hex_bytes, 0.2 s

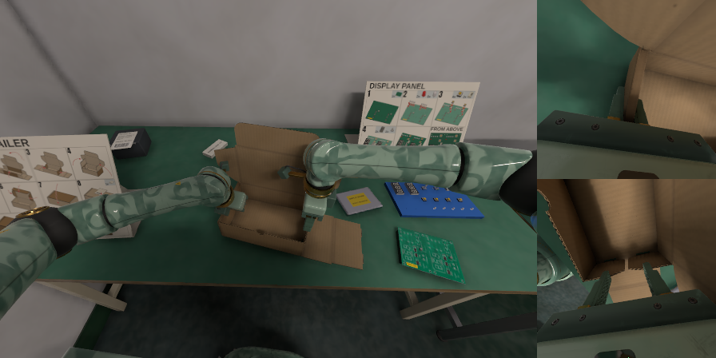R 111 463 295, -1 100 1, 25 0 97, 57. L -109 526 377, 10 91 40, 97 0 -26, 10. Base. Camera 1349, 0 73 69, 100 0 0

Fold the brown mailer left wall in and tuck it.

8008008008008008007987F87FF807800800800EF1800800800
